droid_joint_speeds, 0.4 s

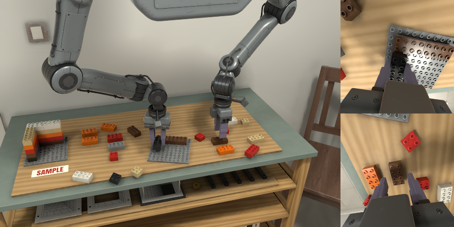R joints 43 39 -124 103 -26 -47 50, 138 -197 64, 0 0 -100, 100 -5 0, 47. L joints 2 25 -69 92 -27 -67 73, 159 59 53, 0 1 -100, -39 -92 0, 31. Torso joints 698. Base. Camera -861 287 787, 83 -23 -50, -27 -96 -1

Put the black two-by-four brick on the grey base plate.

[0.00, 0.00, 0.00, 0.00, 0.00, 0.00, 0.00, 0.51, 0.07, -0.02, -0.09, -0.12, 0.03, 0.11, 0.03, 1.00, -0.001, 0.000, 0.000, 0.000]
